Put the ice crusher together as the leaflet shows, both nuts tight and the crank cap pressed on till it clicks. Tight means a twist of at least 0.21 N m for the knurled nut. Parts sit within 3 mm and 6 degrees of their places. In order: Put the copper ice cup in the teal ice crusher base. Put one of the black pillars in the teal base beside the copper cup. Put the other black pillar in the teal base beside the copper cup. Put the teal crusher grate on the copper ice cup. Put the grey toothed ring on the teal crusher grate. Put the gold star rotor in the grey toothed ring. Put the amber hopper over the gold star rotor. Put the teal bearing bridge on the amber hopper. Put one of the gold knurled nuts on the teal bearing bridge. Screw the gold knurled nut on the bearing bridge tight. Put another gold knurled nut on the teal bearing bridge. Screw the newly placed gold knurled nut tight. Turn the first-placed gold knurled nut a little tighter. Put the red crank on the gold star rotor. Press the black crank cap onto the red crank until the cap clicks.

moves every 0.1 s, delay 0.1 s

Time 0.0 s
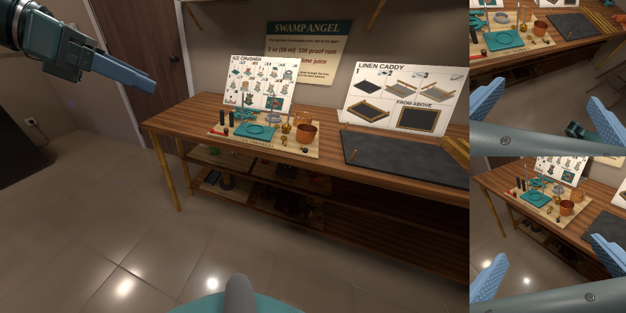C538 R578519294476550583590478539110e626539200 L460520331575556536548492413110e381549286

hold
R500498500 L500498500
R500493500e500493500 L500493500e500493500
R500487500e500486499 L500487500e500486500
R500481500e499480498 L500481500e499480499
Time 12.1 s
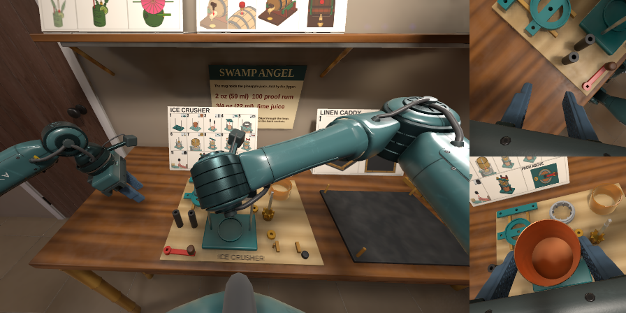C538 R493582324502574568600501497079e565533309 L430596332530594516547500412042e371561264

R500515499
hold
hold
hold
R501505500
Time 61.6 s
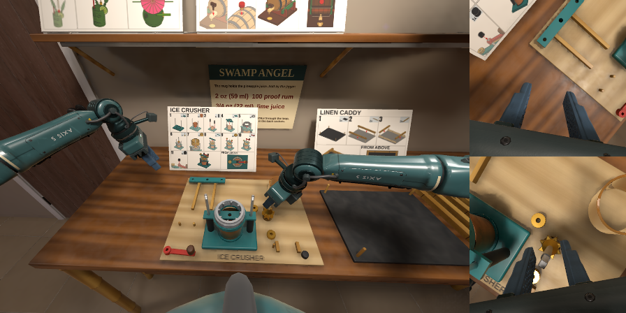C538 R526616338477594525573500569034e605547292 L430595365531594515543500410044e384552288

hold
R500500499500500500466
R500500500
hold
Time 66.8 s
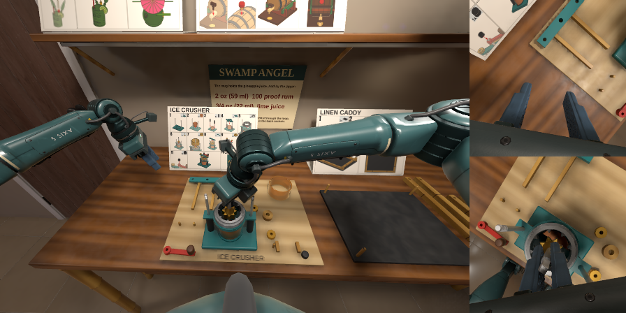C538 R493596325476594525572500569010e581532305 L430594365531594515543500410044e384552288

hold
hold
hold
hold
R503488496
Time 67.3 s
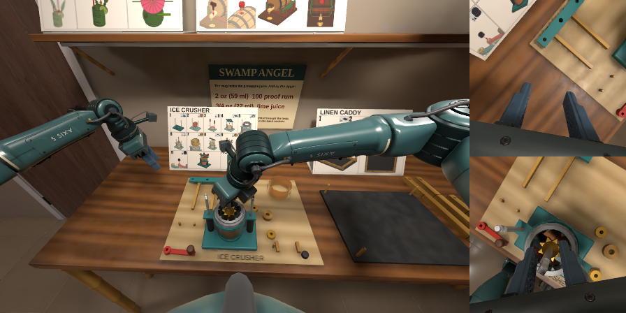C538 R493596325476594526573500569030e581532305 L430594365531594515543500410044e384552288

R506475493
R507463493501499500500
R507459495500499500505
R508463501500501500500
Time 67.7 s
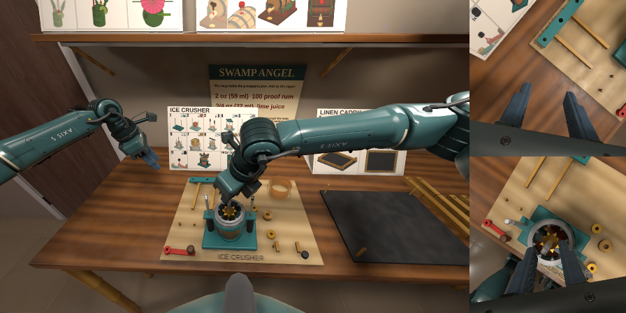C538 R495587323476594526573499569030e583528304 L430594365531594515543500410044e384552288

R512475509500502500509
R519494516500503499500e513496493
R525509522500504499512
R531519527499505500500
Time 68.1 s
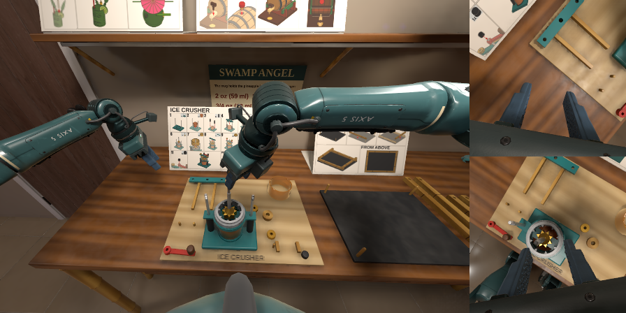C538 R500577326477594527574499567044e588523301 L430594365531594515543500410044e384552288

R535524531499506501515
R537526533500506500500
R537525532501506500516
R537525532501506500500
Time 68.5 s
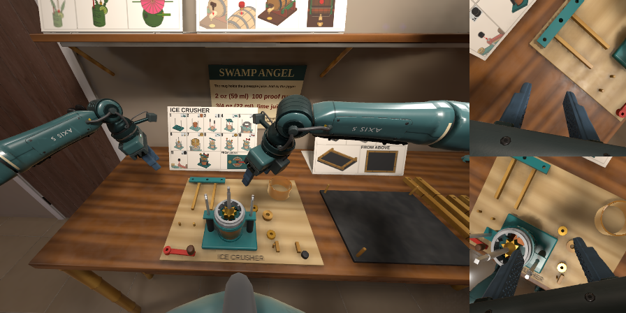C538 R514586338479594527579500561067e597530297 L430595365531594515543500410044e384552288

R537525532500506500516
R537525533500506500500e510512494
R537525532500506500514e508511495
R535524530500505500500e505511497
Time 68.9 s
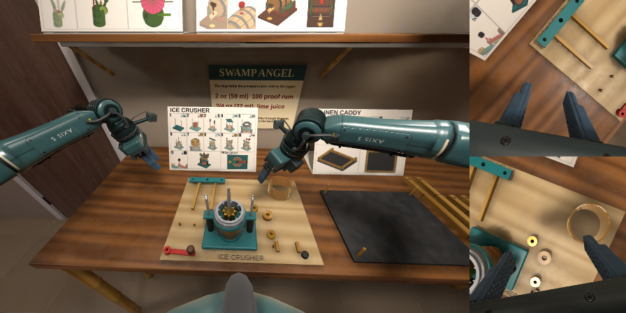C538 R530597352482594529584500554092e603536294 L430595365531594515543500410044e384552288

R531525527500505500505
R523531520501504499500
R514536512501503499500
R506532505
